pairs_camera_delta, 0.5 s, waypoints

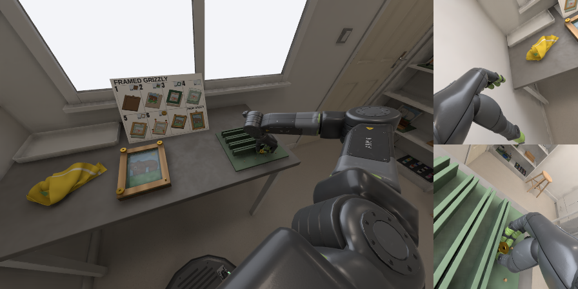R 224 32 717, -6 71 71, 96 -15 23, 17, tips 16 30 124, 24 61 125, 6 61 126, -10 41 61, -21 40 56. L -491 197 34, -6 70 71, 59 60 -55, 96, tips 15 12 123, 21 -106 124, 4 -106 125, -13 -107 122, -28 -104 102. Base. Head -36 41. Camera 540, 6 -70 -71

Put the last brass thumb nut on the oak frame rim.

R: position x=-16 y=-24 z=-32 rotation rx=+0.3 ry=-3.9 rz=-3.8 grip=-15 thumb thumb_x=+0 thumb_y=+12 thumb_z=-3 index index_x=-1 index_y=-4 index_z=-1 middle middle_x=+0 middle_y=-7 middle_z=-3 ring ring_x=+0 ring_y=+1 ring_z=-5 little little_x=-1 little_y=+1 little_z=-4 | L: position x=+1 y=-1 z=+0 | base forward=+0 left=+0 turn_left=+0.0
